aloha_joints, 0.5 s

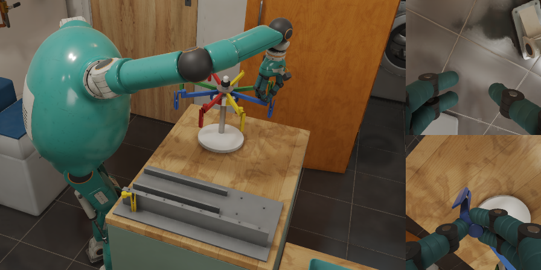R joints 123 83 -103 74 -64 96 9, 496 -425 1132, -1 5 -100, -100 -9 0, 1, tips 0 -11 145, 12 4 145, -12 11 145. L joints 17 39 -89 57 -148 18 -48, 66 331 372, -7 -6 -100, -36 -93 9, 30, tips 0 24 146, 12 -23 147, -12 -23 147. Torso joints 470. Base. Camera -249 -1404 1829, 38 72 -58, 90 -44 5
[0.299, 0.673, -1.555, 0.998, -2.577, 0.308, -0.832, 0.24, 0.000, 0.024, 0.146, 0.012, -0.023, 0.147, -0.012, -0.023, 0.147, 2.153, 1.451, -1.795, 1.296, -1.117, 1.670, 0.151, 0.01, 0.000, -0.011, 0.145, 0.012, 0.004, 0.145, -0.012, 0.011, 0.145, 0.470, 0.000, 0.000, 0.000]

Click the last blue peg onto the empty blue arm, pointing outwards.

[0.301, 0.679, -1.549, 1.009, -2.584, 0.315, -0.828, 0.24, 0.000, 0.024, 0.146, 0.012, -0.023, 0.147, -0.012, -0.023, 0.147, 2.137, 1.456, -1.799, 1.313, -1.120, 1.651, 0.155, 0.00, 0.000, 0.019, 0.126, 0.012, -0.016, 0.134, -0.012, -0.014, 0.133, 0.469, 0.000, 0.000, 0.000]
